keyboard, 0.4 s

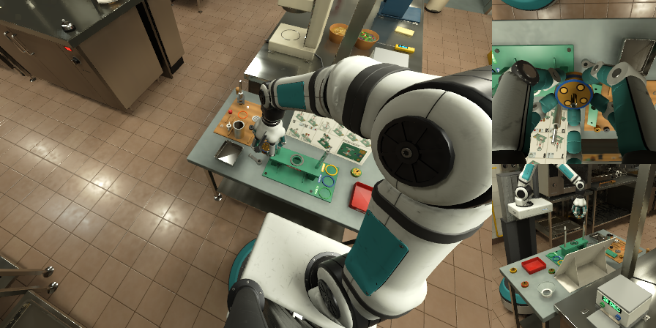R 79 622 411, 0 100 0, -19 0 98, 42, tips 0 -30 146, 28 -9 146, 17 23 146, -17 24 146, -28 -9 146. Base. Camera 889, 0 88 47, 100 0 0

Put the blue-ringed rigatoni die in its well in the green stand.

> d84 r34 s18 e4 x15
